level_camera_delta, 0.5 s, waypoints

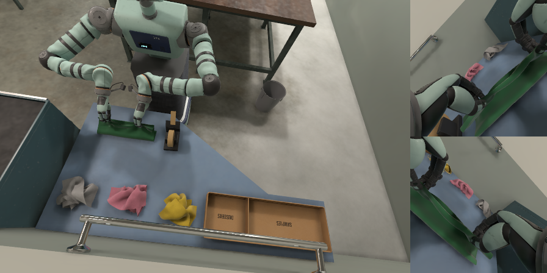R -372 809 459, 2 97 -25, -12 -25 -96, 0, tips 13 36 102, 17 47 104, 4 47 104. L -225 809 442, -9 97 -24, 11 25 96, 0, tips 14 -36 103, 18 -48 105, 4 -46 104. Base. Camera 875, 10 90 43, 99 -11 0

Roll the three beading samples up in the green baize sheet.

R502525519489500501500t501507497i500494498m500499500 L502524520488500501501t500493497i499508497m500501500
